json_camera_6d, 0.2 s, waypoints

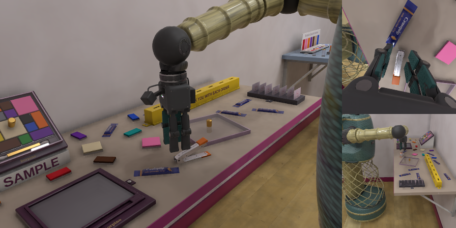R 13 65 734, 5 94 34, -31 -30 90, 38. Base. Camera 388, -5 -93 -35
{"arm": {"position": [0.013, 0.065, 0.734], "rotation": [-0.948, 0.152, -0.278, -0.312, -0.305, 0.900], "gripper": 0.038}, "base": [0.000, 0.000, 0.000]}

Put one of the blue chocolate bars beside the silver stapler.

{"arm": {"position": [-0.007, 0.073, 0.723], "rotation": [-0.974, 0.122, -0.190, -0.220, -0.328, 0.919], "gripper": 0.038}, "base": [0.000, 0.000, 0.000]}
